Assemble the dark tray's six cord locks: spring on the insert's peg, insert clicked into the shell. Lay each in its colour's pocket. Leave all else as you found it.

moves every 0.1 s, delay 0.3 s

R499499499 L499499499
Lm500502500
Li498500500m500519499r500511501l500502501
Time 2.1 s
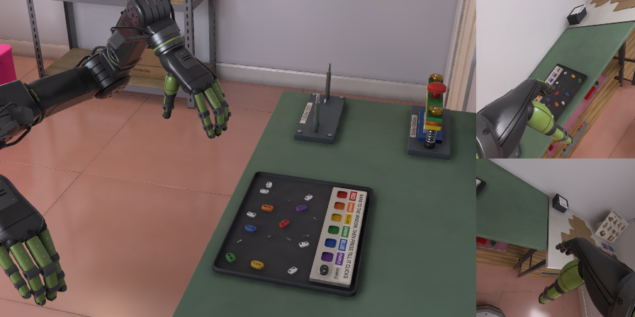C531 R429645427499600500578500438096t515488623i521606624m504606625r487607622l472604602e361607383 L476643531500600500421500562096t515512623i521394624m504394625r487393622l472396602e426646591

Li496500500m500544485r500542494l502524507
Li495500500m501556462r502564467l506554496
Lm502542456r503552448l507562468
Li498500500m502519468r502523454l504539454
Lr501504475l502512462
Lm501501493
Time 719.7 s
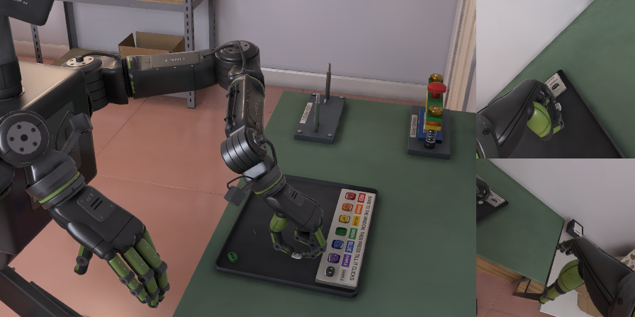C531 R461643420500600500594500466096t515488623i521606624m504606625r487607622l472604602e385627384 L528688492502600498402502520005t518468606i518440608m506455563r490458557l478458551e499633575

L511495535501467500500
L511499535501468501500
L511500534500468501500
L511502535500468500500e500500502
L511504535501468500500e499490501
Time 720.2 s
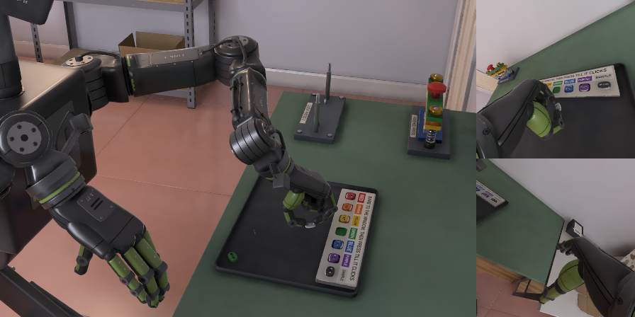C531 R461643420500600500594500466096t515488623i521606624m504606625r487607622l472604602e384626384 L534686511502600500408502461005t518468606i518440608m506455563r490457556l478458551e499632577

L512505535501468500500e499485497
L511506535500468500500e498484498
L511506535500468500500e499488496
L510506531500472500500e499494498
L507505523500479500500e500499498
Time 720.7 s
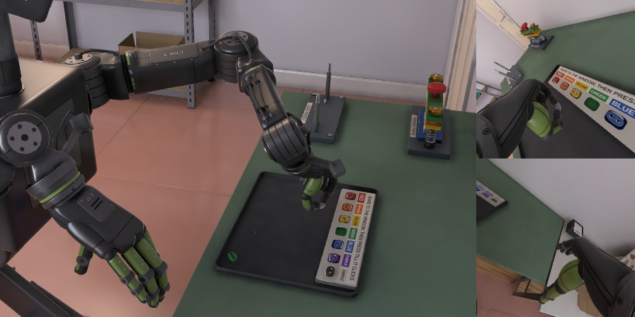C531 R461643420500600500594500466096t515488623i521606624m504606625r487607622l472604602e384626384 L541689529501600501447501415005t518468606i518440608m506455563r490457556l478458551e499627577

L504503515500487500500e501502498
Le501503499
hold
hold
hold
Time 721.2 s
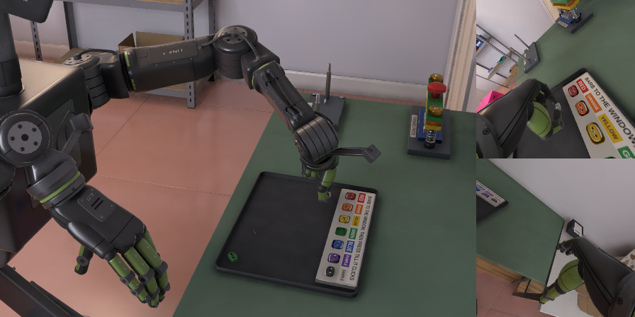C531 R461643420500600500594500466096t515488623i521606624m504606625r487607622l472604602e384626384 L544691539500600501478501403005t518468606i518440608m506455563r490457556l478458551e499626576

hold
L502501499500500499500
L504504498
L505505498
L505505499
L504503499
L503502500
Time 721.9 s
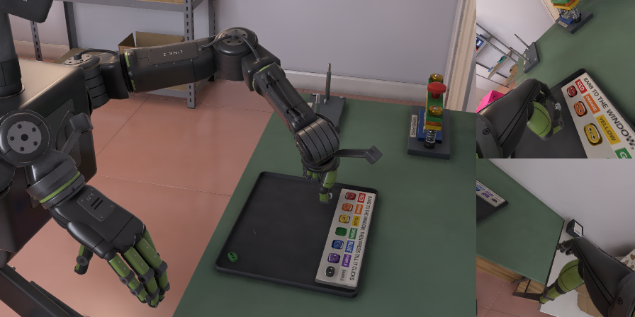C531 R461643420500600500594500466096t515488623i521606624m504606625r487607622l472604602e384626384 L545693539500600502478502403005t518468606i518440608m506455563r490457556l478458551e499628574

hold
L500500501
hold
hold
L500499500
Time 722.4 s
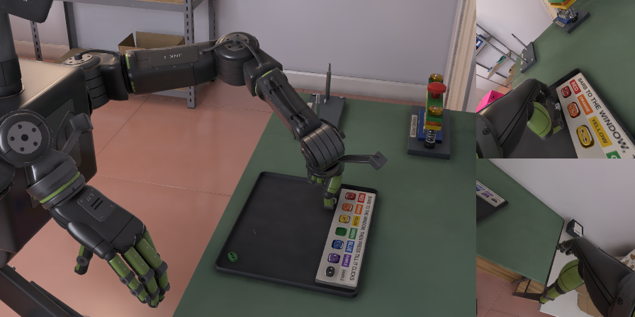C531 R461643420500600500594500466096t515488623i521606624m504606625r487607622l472604602e384626384 L547694538501600501477502403005t518468606i518440608m506455563r490457556l478458551e499629573

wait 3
Lt499498499i500503499
Lt501500500i500501500
Lt500502500i500498500
Lt500504500i500497500
Lt500503500i500496500m500500501
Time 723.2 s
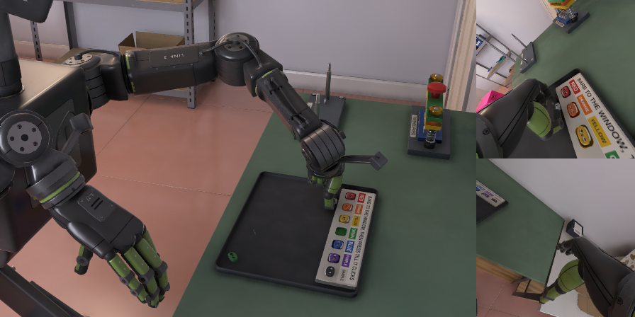C531 R461643420500600500594500466096t515488623i521606624m504606625r487607622l472604602e384626384 L547694538501600501477502403005t518468606i518440608m506455563r490457556l478458551e499629573

Lt500501500m500501505r500501502l500501501
Lm500501506r500502506l500502503
Lm500500506r500502504l500502505
Li499500500m500500506r500502506l500501503
Lm500501505r500501505l501501505
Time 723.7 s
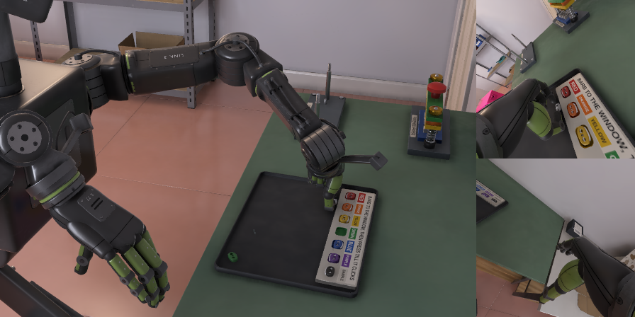C531 R461643420500600500594500466096t515488623i521606624m504606625r487607622l472604602e384626384 L547694538501600501477502403010t518471606i518436608m506456567r490458558l478459552e499629573

Lm500501504r500501505
Lt499500500r500500502l501501504
Lr500500501
hold
hold
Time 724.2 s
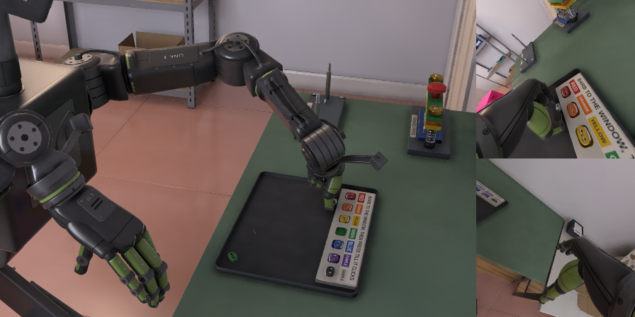C531 R461643420500600500594500466096t515488623i521606624m504606625r487607622l472604602e384626384 L547694538501600501477502403009t517470606i518436608m506457574r490460565l479461559e499629573

L499498501
L499496501
L499492501
L498490500500501500500
L490489495500507500500
L480489489500514500500t500495500i501506500
L466488482500523500500
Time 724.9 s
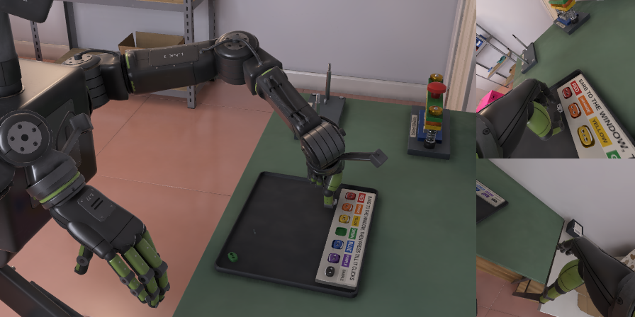C531 R461643420500600500594500466096t515488623i521606624m504606625r487607622l472604602e384626384 L547692538501600502477502403009t517470606i518436608m506457574r490460566l479461560e499628573

L456488476500530500500e495484512
L451492473500533500500i500503499e495484509
L451498473500534501500t500499500
L451506473500534501500t500498500
L453510474500532500500t500501500
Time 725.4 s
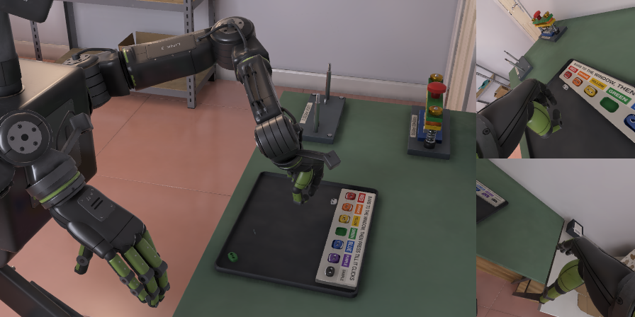C531 R461643421500600500594500466096t515488623i521606624m504606625r487607622l472604602e384626384 L529686527502600501437502422001t517465606i518442608m506457574r490460566l479461560e497621579

L461511479500526500500t501499499i501503499l500500499
L473509486500519501500t500498500i500501500l500500501
L486506493500510501500t500497499i500503499l500500499
Lt500499501i500499501l500500501
Lt500498499i500502499l500500499
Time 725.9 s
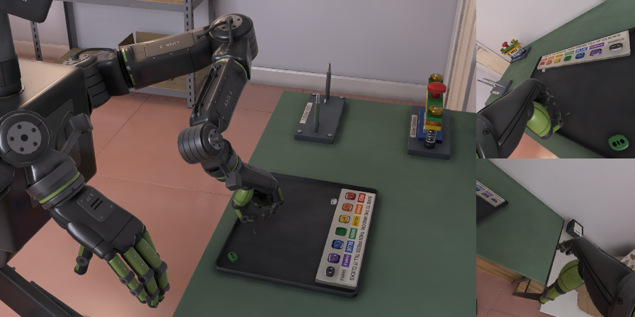C531 R461643420500600500594500466096t515488623i521606624m504606625r487607622l472604602e384626384 L507691515503600500407503464000t518464606i519444607m506457574r490460566l479461559e497621577

Lt500500501i500499501l500500501
hold
hold
hold
L499499501
Le499495499
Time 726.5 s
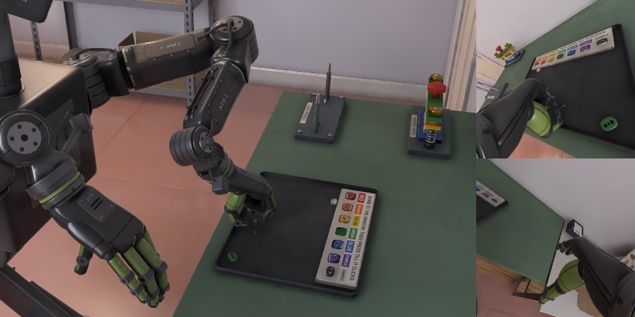C531 R461643420500600500594500466096t515488623i521606624m504606625r487607622l472604602e384626384 L506692515502600500406502467000t517463607i519444608m506456574r490460566l478461560e497621577

hold
hold
hold
L503501495500499499500
L506503490
L504504492500499499500
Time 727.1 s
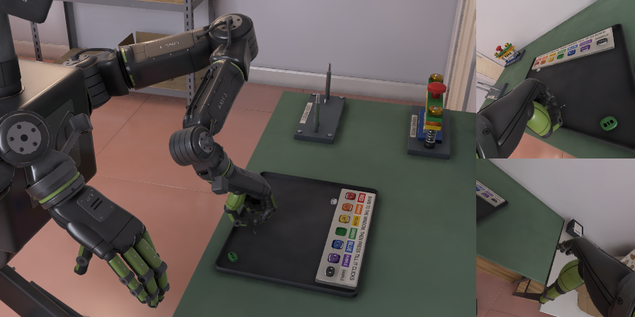C531 R461643420500600500594500466096t515488623i521606624m504606625r487607622l472604602e384626384 L506692515502600500406502467000t517463607i519444608m506456574r490460566l478461560e497620577

L501504497
L500503501
L500502502
hold
L499500501
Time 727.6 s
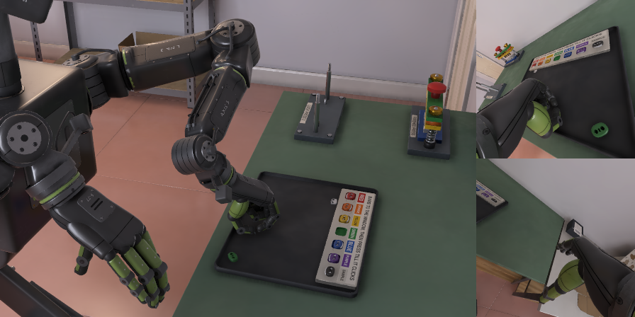C531 R461643420500600500594500466096t515488623i521606624m504606625r487607622l472604602e384626384 L508694511504600500406504465000t517463607i519444608m506456574r490460566l478461560e498622573

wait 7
L500500501
hold
hold
hold
hold
hold
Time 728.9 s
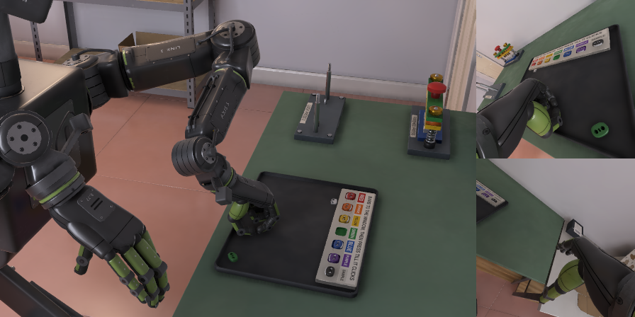C531 R461643420500600500594500466096t515488623i521606624m504606625r487607622l472604602e384626384 L508695512504600500406504465000t517463607i519444608m506456574r490460566l478461560e498622573

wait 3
Lt500495500i500505500
hold
Lt500495499
Lt500498498i500502498l501500499
Li501503498m500500497r500500498l501500497
Lt501497498r500500497
Lm500500497
Lm500500497r500500497l500499498
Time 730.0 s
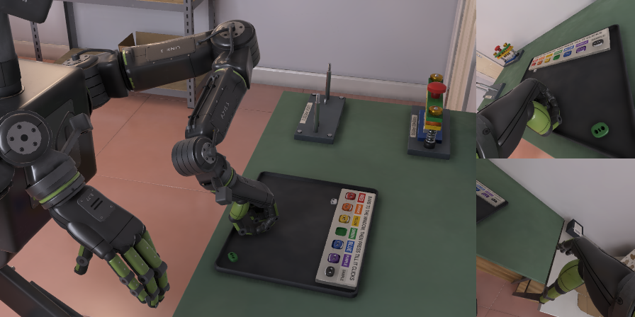C531 R461643420500600500594500466096t515488623i521606624m504606625r487607622l472604602e384626384 L508694512504600500406504465000t517460607i519447608m507456573r490460565l479461559e498622573

hold
hold
L499497500
L499494500
L500490501r500499499l500500499
L503489503500504500500
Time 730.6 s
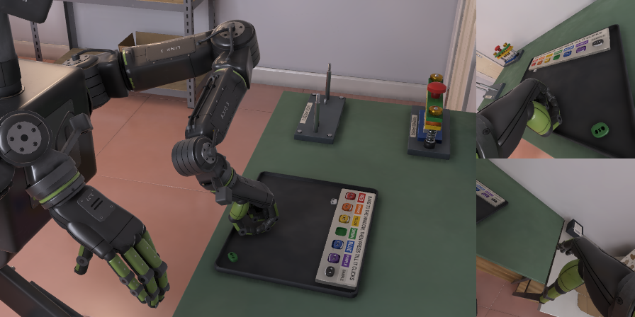C531 R461643420500600500594500466096t515488623i521606624m504606625r487607622l472604602e384626384 L508694512504600500406504465000t518460607i519447609m507456569r490460561l479460556e498622573

L507492506500510500500
L513493510499518500500
L520492514499528500500
L524491517499533500500e483500556
L525492517498535500500e478501556
